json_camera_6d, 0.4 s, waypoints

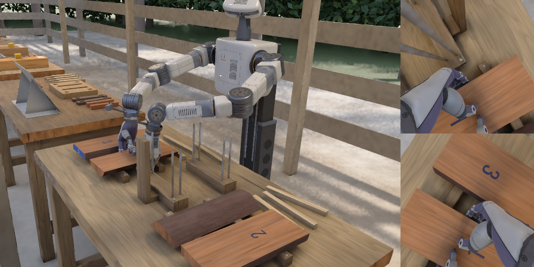R -305 84 1538, 24 90 -37, -51 44 74, 47, tips 15 15 125, 21 77 126, 4 77 125, -12 78 122, -28 80 109. L -253 109 1475, -61 50 62, -38 -87 32, 47, tips 15 -16 124, 21 -78 126, 4 -78 125, -12 -78 122, -28 -80 109. Base. Camera 688, 3 -93 -35
{"right": {"position": [-0.305, 0.084, 1.538], "rotation": [-0.825, -0.016, -0.565, -0.514, 0.438, 0.737], "gripper": 0.047, "thumb": [0.015, 0.015, 0.125], "index": [0.021, 0.077, 0.126], "middle": [0.004, 0.077, 0.125], "ring": [-0.012, 0.078, 0.122], "little": [-0.028, 0.080, 0.109]}, "left": {"position": [-0.253, 0.109, 1.475], "rotation": [-0.696, 0.039, -0.717, -0.379, -0.868, 0.321], "gripper": 0.047, "thumb": [0.015, -0.016, 0.124], "index": [0.021, -0.078, 0.126], "middle": [0.004, -0.078, 0.125], "ring": [-0.012, -0.078, 0.122], "little": [-0.028, -0.080, 0.109]}, "base": [0.000, 0.000, 0.000]}

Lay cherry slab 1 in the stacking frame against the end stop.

{"right": {"position": [-0.306, 0.084, 1.538], "rotation": [-0.825, -0.016, -0.565, -0.515, 0.437, 0.738], "gripper": 0.015, "thumb": [0.015, 0.031, 0.124], "index": [0.021, 0.067, 0.126], "middle": [0.004, 0.064, 0.125], "ring": [-0.012, 0.063, 0.122], "little": [-0.027, 0.066, 0.109]}, "left": {"position": [-0.253, 0.108, 1.476], "rotation": [-0.697, 0.038, -0.716, -0.379, -0.867, 0.323], "gripper": 0.016, "thumb": [0.015, -0.030, 0.124], "index": [0.021, -0.069, 0.126], "middle": [0.004, -0.069, 0.125], "ring": [-0.012, -0.063, 0.122], "little": [-0.028, -0.066, 0.109]}, "base": [0.000, 0.000, 0.000]}
